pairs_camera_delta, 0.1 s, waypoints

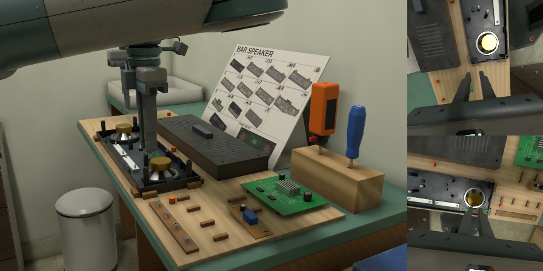R -116 18 809, 1 95 30, 45 27 -85, 17. L -218 -99 1183, 1 95 30, -90 13 -42, 26. Base. Camera 1167, -1 -95 -31

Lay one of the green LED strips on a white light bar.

R: position x=-58 y=-6 z=+87 rotation rx=+0.4 ry=+0.4 rz=+0.3 grip=-9 | L: position x=+0 y=+6 z=+71 rotation rx=+0.5 ry=+0.5 rz=+0.2 | base forward=+0 left=+0 turn_left=+0.0
